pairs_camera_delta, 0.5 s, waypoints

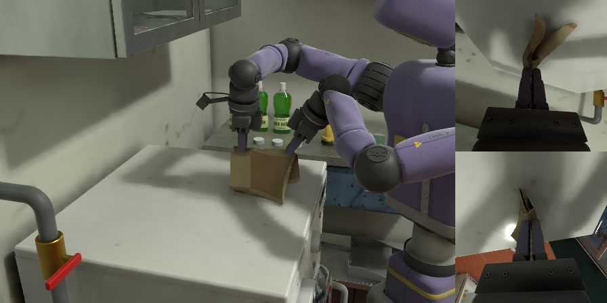R 34 -14 1083, -1 84 54, 22 -52 82, 3. L 144 -7 1055, -42 67 61, -30 53 -79, 2. Camera 1358, -2 -93 -37

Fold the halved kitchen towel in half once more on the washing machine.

R: position x=+0 y=+0 z=+0 rotation rx=-0.2 ry=+0.2 rz=+0.5 grip=+2 | L: position x=+0 y=+1 z=+0 rotation rx=-0.4 ry=+0.0 rz=+0.3 grip=+1
